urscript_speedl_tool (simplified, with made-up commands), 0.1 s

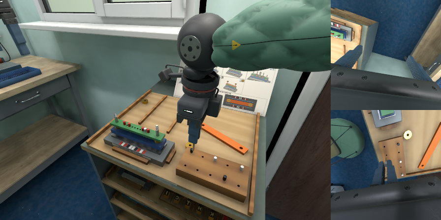R 61 274 290, 0 100 0, 45 0 89, 7. L -430 105 471, 0 100 0, -93 0 37, 110. Base. Camera 431, -2 56 83, 100 3 0

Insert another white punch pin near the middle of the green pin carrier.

right: speedl(in_tool([0.230, 0.038, -0.063, 0.00, 0.00, 0.00]), a=5)
right: rq_move(255)
left: speedl(in_tool([-0.004, 0.006, 0.005, 0.00, 0.00, 0.00]), a=5)
left: rq_move(0)
set_base([0.000, 0.000, 0.00])
